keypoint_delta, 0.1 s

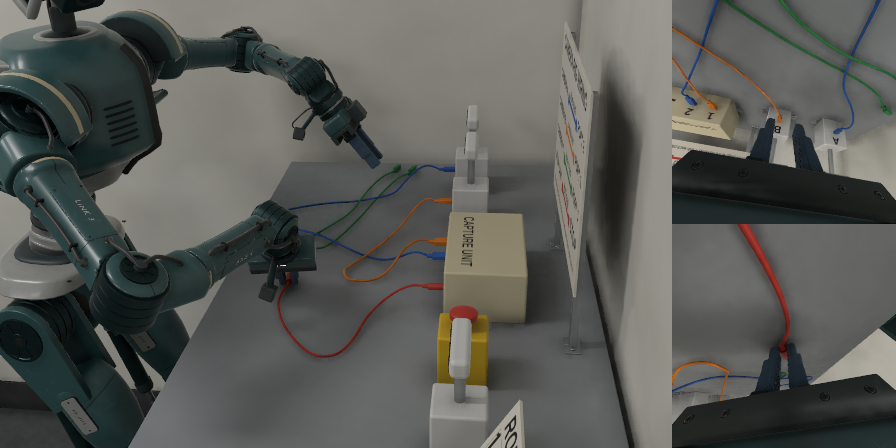R -118 721 1301, 2 79 61, -100 2 0, 10. L 47 603 1558, 60 79 -11, 17 0 98, 26. Base. Camera 1587, -2 43 90, 100 5 0

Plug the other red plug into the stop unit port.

R500492500490500499511500499 B500500500
